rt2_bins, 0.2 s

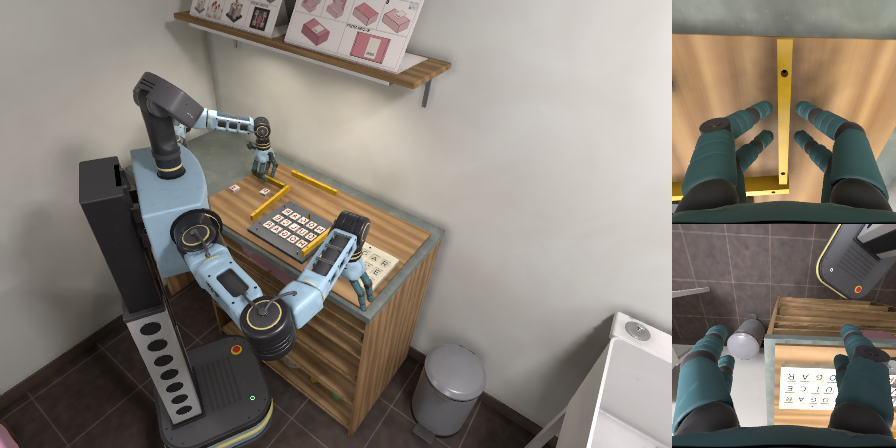R 392 -343 163, 0 0 -100, -50 86 0, 112, tips 19 -66 131, 19 66 131, -19 66 131, -19 -66 131. L 429 461 38, 0 0 -100, 88 47 0, 23, tips 19 20 131, 19 -19 131, -19 -20 131, -19 20 131. Base. Camera 26 -937 967, 37 68 -64, 90 -44 5

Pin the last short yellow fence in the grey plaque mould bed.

0 128 128 128 128 128 128 0 128 128 128 128 128 128 128 128 128 128 128 128 128 128 128 128 128 128 226 128 126 128 128 130 128 128 130 128 128 126 128 128 128 128
